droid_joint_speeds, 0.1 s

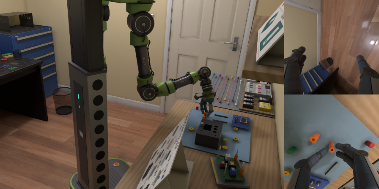R joints 23 2 107 -38 -100 -102, 433 -435 893, 9 1 -100, 33 94 4, 20, tips 0 -19 145, 12 18 146, -12 18 146. L joints 81 -1 88 0 -83 -46, 217 648 767, 54 41 -74, -62 -40 -67, 126, tips 0 75 145, 12 -74 147, -12 -74 147. Torso joints 672. Base. Camera -723 -1295 1620, 56 72 -41, 80 -60 3

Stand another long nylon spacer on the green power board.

[0.00, 0.00, 0.00, 0.00, 0.00, 0.00, 0.85, 0.000, 0.000, 0.000, 0.000, 0.000, 0.000, 0.000, 0.000, 0.000, 0.00, 0.00, 0.00, 0.00, 0.00, 0.00, 0.00, 0.000, 0.000, 0.000, 0.000, 0.000, 0.000, 0.000, 0.000, 0.000, 0.000, 0.000, 0.000, 0.00]
